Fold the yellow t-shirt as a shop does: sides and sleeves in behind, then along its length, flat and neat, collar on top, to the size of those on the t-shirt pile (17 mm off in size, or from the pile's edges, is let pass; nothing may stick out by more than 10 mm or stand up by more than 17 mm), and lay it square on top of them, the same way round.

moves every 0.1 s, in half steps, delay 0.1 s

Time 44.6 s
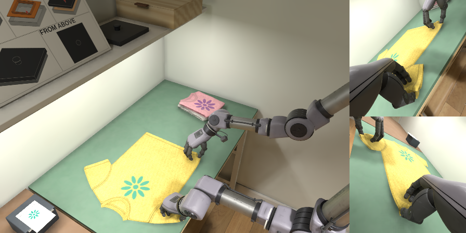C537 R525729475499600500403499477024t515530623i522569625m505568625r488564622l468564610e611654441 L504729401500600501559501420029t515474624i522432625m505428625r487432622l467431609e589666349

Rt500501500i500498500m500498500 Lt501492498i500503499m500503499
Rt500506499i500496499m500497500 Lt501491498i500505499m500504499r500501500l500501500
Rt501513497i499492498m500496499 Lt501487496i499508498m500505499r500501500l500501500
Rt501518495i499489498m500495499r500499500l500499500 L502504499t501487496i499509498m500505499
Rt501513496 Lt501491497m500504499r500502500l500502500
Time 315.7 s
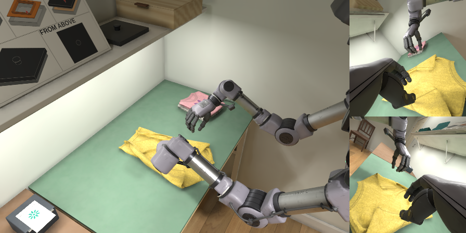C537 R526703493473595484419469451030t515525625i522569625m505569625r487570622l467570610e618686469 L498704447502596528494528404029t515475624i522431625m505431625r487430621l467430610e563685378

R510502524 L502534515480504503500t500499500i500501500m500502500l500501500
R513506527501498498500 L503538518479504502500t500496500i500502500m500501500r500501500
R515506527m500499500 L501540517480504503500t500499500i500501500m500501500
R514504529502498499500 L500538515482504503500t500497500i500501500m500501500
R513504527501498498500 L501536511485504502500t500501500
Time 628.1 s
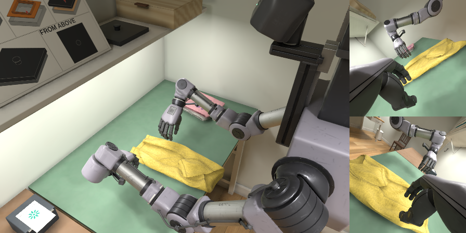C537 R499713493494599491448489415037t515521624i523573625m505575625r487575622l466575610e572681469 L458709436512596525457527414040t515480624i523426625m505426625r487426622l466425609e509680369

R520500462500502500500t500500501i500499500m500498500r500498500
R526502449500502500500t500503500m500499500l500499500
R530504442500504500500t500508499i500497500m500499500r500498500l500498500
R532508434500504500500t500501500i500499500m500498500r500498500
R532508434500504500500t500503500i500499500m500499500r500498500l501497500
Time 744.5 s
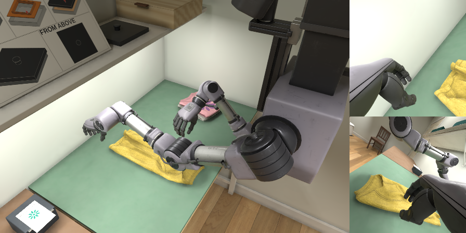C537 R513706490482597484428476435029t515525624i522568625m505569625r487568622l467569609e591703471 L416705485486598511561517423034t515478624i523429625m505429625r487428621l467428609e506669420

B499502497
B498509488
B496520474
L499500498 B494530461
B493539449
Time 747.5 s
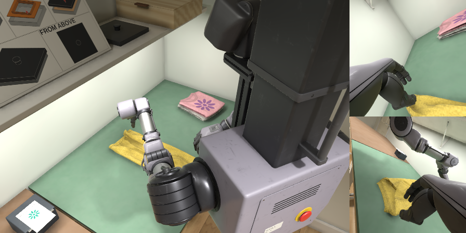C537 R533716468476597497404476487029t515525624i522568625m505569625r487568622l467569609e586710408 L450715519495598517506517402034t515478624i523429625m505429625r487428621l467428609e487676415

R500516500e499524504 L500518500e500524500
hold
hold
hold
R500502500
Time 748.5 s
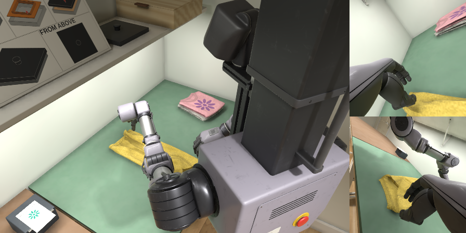C537 R533719468476597497404476487029t515525624i522569625m505569625r487569622l467570609e586715408 L451719519494599515503515401034t515478624i523429625m505429625r487428621l467428609e487681415

R496518501t500499500i500501500m500501500r500501500l500501500 L508522502486518506500t500498500i500501500
R496520501499498496500r500501500 L508524502483518508500t500501500m500501500
R496520501499498496500 L506522502486512506500
R496518501501498498500 L504520501491506503500
R500518500 L502520501491502502500
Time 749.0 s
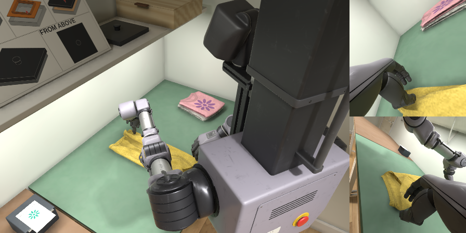C537 R531724469480598496403479484031t515524624i523570625m505570625r487570622l467571609e583715407 L452725519490599503489502401032t515476624i523430625m505430625r487429621l467428609e485673420

R502518499501500498500 L502518501491500502500
R500514500 L499512502
R498510499501500498500 L499510502498498501500
R498506499 L498506499
R500504500 L500504500
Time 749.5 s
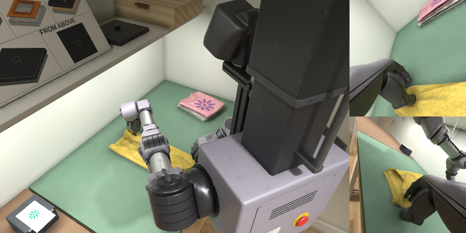C537 R532728468481598497403481484032t515524624i523570625m505570625r487570622l467571609e582715406 L452729519489599497489496401032t515477624i523430625m505430625r487429621l467428609e483666423

hold
Rt500501500m500499500r500499500l500499500 Ll500501500
R498504499t500503500i500499500r500496500l501497500 L501502498t500498500r500504500l501504500
R498504499501500498500t500507499i500497500m500498500r500495500l501495500 L499502496498500499500t501493499i500503500m500501500r501506500l501506500
R496504499t500514497i499493499m500497499r500495500 L500502494t501485496i499507498m500503499
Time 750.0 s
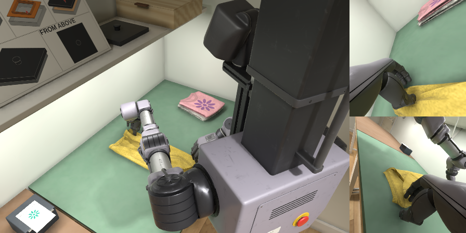C537 R532728469482598497403481484030t516524624i523570625m505569625r487568622l467569609e582715405 L453729519489599497489496401032t515476624i523430625m505430625r487431621l467431609e483666423

R494504498t501518495i499491498m500495498l501496500 L498502493t502476493i499513497m500506499
Rt502520493i499489497m500493498r500497500l501497500 Lt502475491i499514496m500508498r500502500l500502500
R498502499501500498500t502517494i499490497m500493498r500497500l501497500 L501498496498500499500i499510497m500507498r500503500l500502500
Rt501513495i499492498m500494499r500497500l501497500 L499498496t501490496i499507498m500506498r500504500l501504500
R496500499501500498500t501511496i499492498m500495499r500497500 Lt502490497i499509498m500505500r500504500l501504500
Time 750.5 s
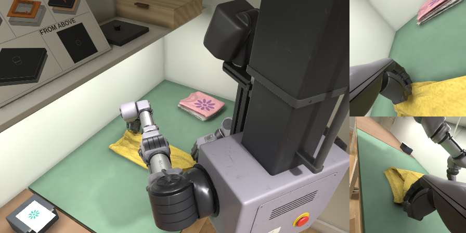C537 R531729468483598497403483484000t517545619i522560623m505562623r488562622l469563609e580715405 L452729517489599496489495401000t516454618i522441623m505438623r488437621l468436609e484667423

R498500499i499491497m500495499r500497500l501497500 L499502496498500501500t502490496m500504500r500503500
R498502499499500502500t501511495i499489496m500495499r500497500l501497500 L501500496t502489496i499511497m500504500r500503500l501503500
R500502500498500506500t502512494i499488496m500495499r500497500l501497500 L501500496498500499500t502487494i499513496m500505498r500504500l501504500
R501500498498500508500t502513494i499487496m500495499 L499500496496500499500t502486494m500506499
R498500499498500508500r500498500l500498500 L499500496i499513495m500506498r500503500
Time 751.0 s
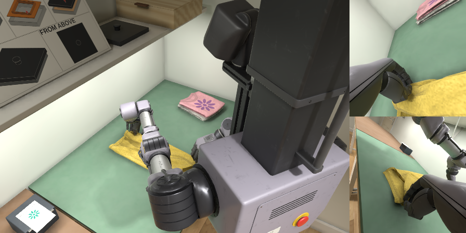C537 R530729468480598497403480484000t516547619i522560624m505558623r488558622l470559609e581715405 L452729516489599494489492401000t516454620i522441624m505441624r488443622l470442609e484668423

R498502499498500508500t502514494i499486496m500495499r500498500 L499500498498500501500t502485493i499514495r500502500l500502500
Ri499486495r500498500l500498500 Lt502484493m500506498r500502500
Rt502514493i499485494m500495498r500498500l500498500 Li499515495r500502500l500502500
Rt502514493i499484494m500494498r500498500l501498500
R500500500 Lt502483492i499516494m500506498r500502500l500502500
L501502498
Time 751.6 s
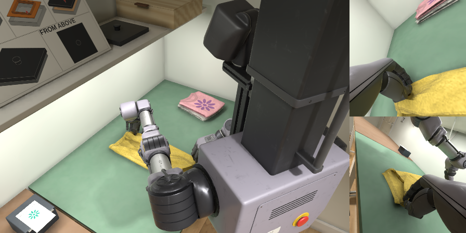C537 R530729468477597496404476484000t516548619i522560625m505557624r489555622l470556609e584715405 L452729516489599493489491401000t516454620i522441625m505443624r489446622l470444609e484667423

Rt502515493m500494497r500499500l500499500 Lt502484492
Ri499484494r500499500l500499500 Lt502486494i499515495m500505498r500501500l500501500
Rm500494497 Lt501487495i499514495
Rt503513494i499488495r500499500l500499500 Lt501492498i499511497m500503499
Rm500493497r500499500l500499500 Lt501489495i499513495m500504498r500501500l500501500
Rr500499500 Lt501486494i499515495m500505498
R500498500t502509496i499489496m500494498r500501500 L501502498507500498500t502483492i499516494m500506497r500502500l500501500
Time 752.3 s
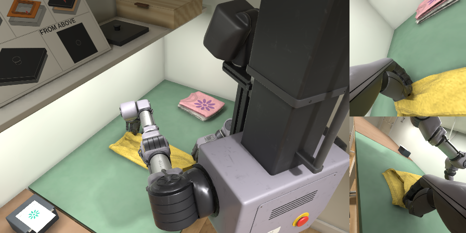C537 R530729468477597496404476484000t515552619i521556625m505557625r489553622l470554609e584715405 L452729516489599493489491401000t516454621i521441626m505444625r489447622l471446609e484668423

R501492498t501498501i500495498m500497499r500503500l499503500 L499502496516502496500t502481490i499518493m500507497r500501500
R501488498501502502500t500484505i500503500m500503500r499508500l498507500 L499502496520502496500t502480490
R502486501501504504500t500484505i500502500m500501500r500504500l499505500 L499500496520502496500
R504486501499504502500t500482505i500504501m500505501r500505500l499506500 L499498496520502496500m500507497
R502488501500504500500t500493502i500502501m500502501r500501500l500502500 L499498496523502494500r500501500l500501500
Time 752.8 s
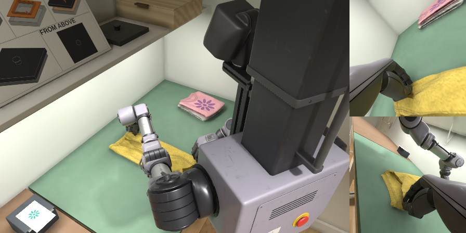C537 R530727468475597496404475485002t515541623i521558625m505558625r488558622l469559609e584715405 L452729515492599506488505401000t516454621i521441626m505444625r489449622l471447609e485679417

R500490500500504500500t500495500i500504500m500505500r500505500l499504500 L499500498523502494500
R501494498500504500500t500494500i501507500m500507500r499507500l499506500 L499500498522502496500
R500496500500504500500t500491500i501510500m500509500r499509500l498507500 L501500498516500496500t501488495i499514495m500505498
Rt500492500m500507500r499507500l498507500 L501500498t500495499i499510497m500503499
hold
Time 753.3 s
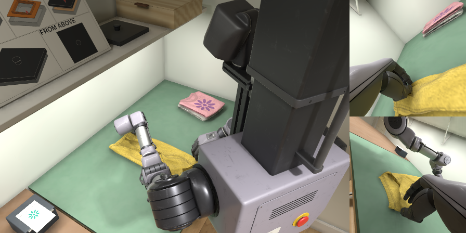C537 R530724468475597497404475489022t515529625i522566625m505566625r488566622l468566609e584715405 L452729515496597524487523404000t516454621i521441626m505444625r489450622l471448609e486689409

Rr500502500 Lt500494498
Li499511496m500504498r500501500l500501500
R502500501 L502502501
R505500504 L507502506 B499501501
R511500512500502500500 L514500515500502500500 B497504503
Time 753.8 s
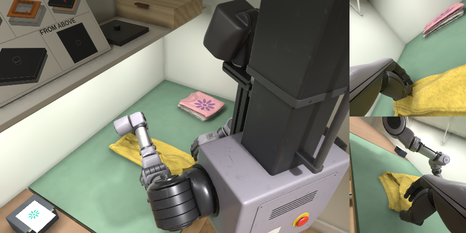C537 R530724468475597497404475489031t515524624i523570625m505570625r487570622l467570609e584716405 L452729516496597525488524404000t516455622i521441626m505444625r489450622l471449609e486688409

R518500516 L520500523 B495507506
R522500519500502500500 L524500526500504500500 B494509507
R525500522500504500500 L528500531 B493510508
R526500524 L533500535500504500500 B493511509
R528500525500504500500 L535500536 B492512509
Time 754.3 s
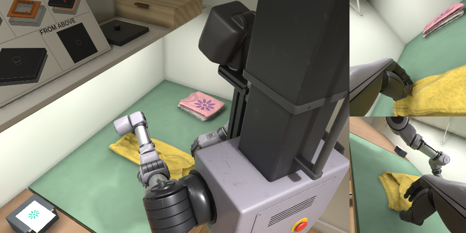C537 R530724469475597497404475489031t515524624i523570625m505570625r487570622l467570609e589716406 L452729516496597525487524404000t516455622i521441626m505444625r489450622l471449609e484683409

R524500524 L530498532500502500500 B493511508
R522500519500502500500 L526500526500502500500 B494509507
R520500518500502500500 L520500523502502501500 B495507506
R513500512 L514498517502502501500 B496505504
R505502504
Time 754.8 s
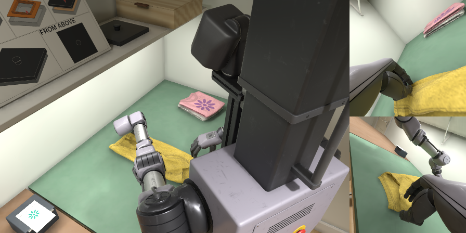C537 R530724468475597497404475489031t515524624i523570625m505570625r487570622l467570609e594715408 L452729515496597525488524404000t516455622i521441626m505444625r489450622l471449609e480673408

L502500501
hold
hold
hold
R496500499501502498500
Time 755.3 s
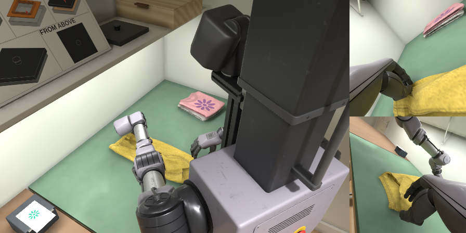C537 R530725468475597497404475489031t515524624i523570625m505570625r487570622l467570609e595715408 L452728515496597525487524404000t516455622i521441626m505444625r489450622l471449609e480672408

R492500498501502496500t500499500m500501500r500501500l500501500
R485502495500504494500
R479502494500506492500i500501500
R479504494501506490500
R483506495502506488500
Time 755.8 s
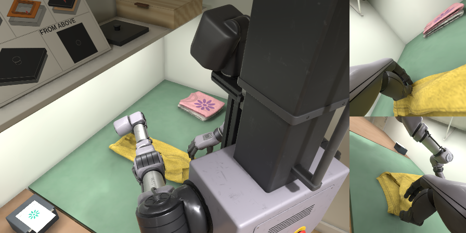C537 R527725467480598498402480492032t515523624i523570625m505570625r487571622l467571609e588715405 L452728515496597525487524404000t516455622i521441626m505444625r489450622l471449609e480672408

R488508497502504488500
R494508498501502490500
R498512499500500492500
R500512500500498492500
R500510500
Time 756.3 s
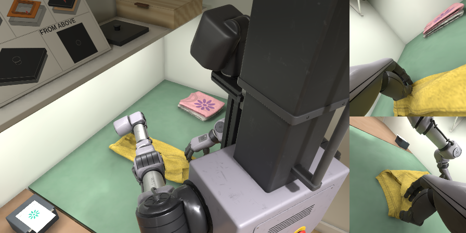C537 R525728467490599499401490494033t515523624i523571625m505570625r487571622l467571609e576714402 L452729515496597525487524404000t516455622i521441626m505444625r489450622l471449609e480672408

R498506499501500498500
R500504500
Rt500502500i500498500m500499500r500498500l500499500 L500500500
Rt501503500r500495500l501496500
R498502499t501509499i500495499m500498500r501494500l501495500
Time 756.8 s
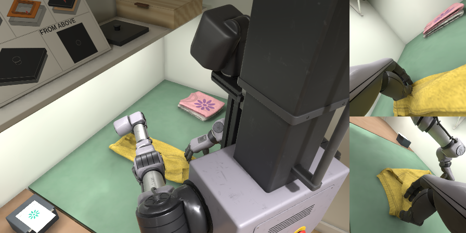C537 R525729467491600499401491494032t515524624i523570626m505570625r487570622l467571609e575714402 L452728515496597525487524404000t516455622i521441626m505444625r489450622l471449609e480672408

R496502499499500502500t501517496i499491498m500496499l501495500
R496504499501500504500t502525492i499487496m500493498r500497500
R498502499501500504500t502523492i499488497m500492498r500497500l501497500
R500500500499500504500i499491497m500493498r500497500l501497500
R500500500499500504500i499493498m500495499r500496500l501496500
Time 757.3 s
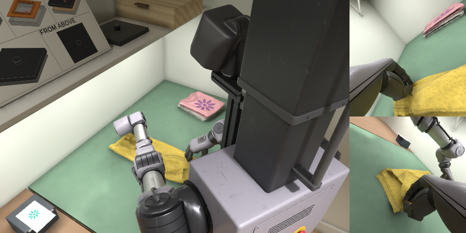C537 R524729467489599499401489494002t516544619i522560623m505563624r488563622l468565609e576714401 L452728515496597525487524404000t516455622i521441626m505444625r489450622l471449609e480672408

R500500500499500504500t501510496i499491498m500495499
R500500500501500504500t501511496m500495499r500497500l501497500
R500502500500500506500t502512495i499490497m500494499r500497500
R501502498500500508500t502515494i499488496m500493498r500497500l501497500
R500500500500500508500t502516493m500492498r500497500
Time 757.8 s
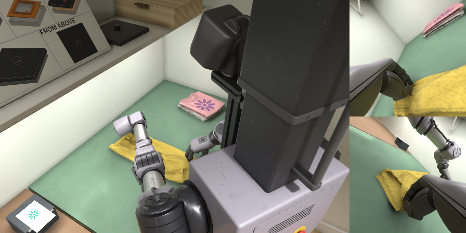C537 R524729467483599499402483494001t516544620i522559624m505561624r488559622l469560609e580715401 L452728515496597525487524404000t516455622i521441626m505444625r489450622l471449609e480672408

R500500500500500506500i499487496r500497500l501497500
R500500500499500504500i499486495m500492497r500497500
R500500500499500504500t502517492m500492497r500497499
Rt502518492i499486495m500492497r500497499l500498500
hold
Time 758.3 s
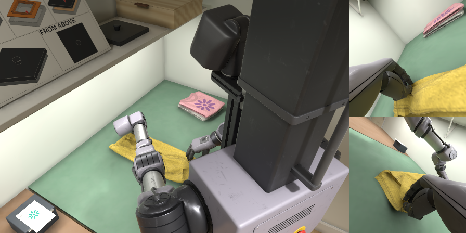C537 R524729467479598498402479494000t516544621i521559625m505560625r488557622l470557609e582716402 L452728515496597525487524404000t516455622i521441626m505444625r489450622l471449609e480672408

Ri499485495m500492497
Rt502519491i499484494m500491496r500497500l500499500
hold
Rl500499500
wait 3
L500498500
R500498500 L500494500
R500496500 L500492500
